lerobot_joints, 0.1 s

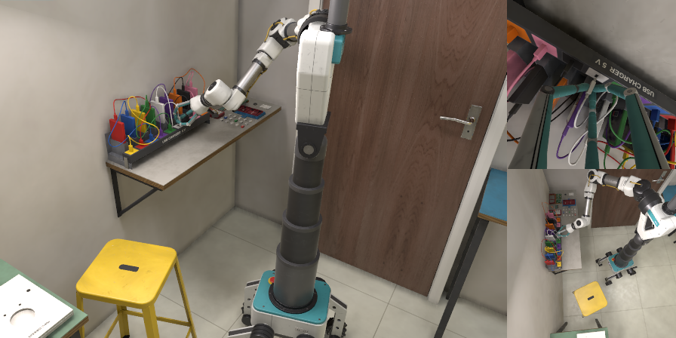R joints 65 61 -116 105 -5 -57 27, 629 -375 916, 74 -24 -63, 31 95 -1, 3, tips 0 -11 199, 4 5 198, -4 5 198. Torso joints 512. Base. Camera -104 1242 1737, 20 -83 -52, -97 -25 4
{"j1.pos": 65.2, "j2.pos": 60.7, "j3.pos": -115.8, "j4.pos": 104.6, "j5.pos": -4.7, "j6.pos": -57.1, "j7.pos": 27.1, "grip.pos": 2, "thumb_x.pos": 0.0, "thumb_y.pos": -10.8, "thumb_z.pos": 198.8, "index_x.pos": 4.2, "index_y.pos": 4.8, "index_z.pos": 198.0, "middle_x.pos": -3.8, "middle_y.pos": 4.8, "middle_z.pos": 198.0, "t1.pos": 512.2, "forward.pos": 0.0, "left.pos": 0.0, "turn_left.pos": 0.0}

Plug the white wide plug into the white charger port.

{"j1.pos": 64.4, "j2.pos": 59.6, "j3.pos": -115.7, "j4.pos": 103.6, "j5.pos": -4.8, "j6.pos": -58.4, "j7.pos": 27.9, "grip.pos": 13, "thumb_x.pos": 0.0, "thumb_y.pos": 11.8, "thumb_z.pos": 189.8, "index_x.pos": -17.8, "index_y.pos": -10.8, "index_z.pos": 186.0, "middle_x.pos": 18.8, "middle_y.pos": -11.0, "middle_z.pos": 185.1, "t1.pos": 512.2, "forward.pos": -0.1, "left.pos": 0.0, "turn_left.pos": 0.0}
